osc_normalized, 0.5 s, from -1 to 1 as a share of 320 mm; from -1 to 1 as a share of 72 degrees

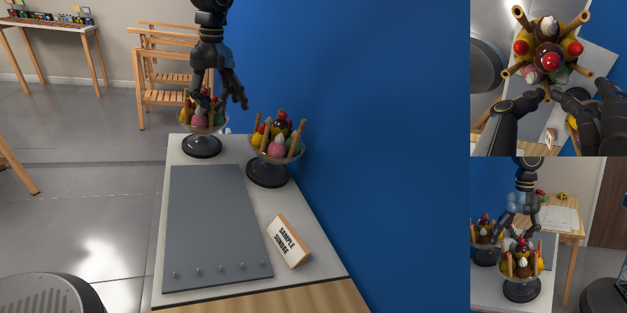R 758 146 198, 7 -1 -100, 100 0 7, 7, tips 0 -18 175, 30 95 177, 0 12 178, -30 97 176. Camera 508 -415 462, 44 68 -59, 88 -46 12

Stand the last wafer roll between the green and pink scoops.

[0.001, 0.001, 0.018, 0.000, 0.000, 0.000, 0.84, 0.000, -0.035, 0.010, 0.000, 0.000, 0.000, 0.000, 0.051, 0.021, 0.000, 0.000, 0.000]
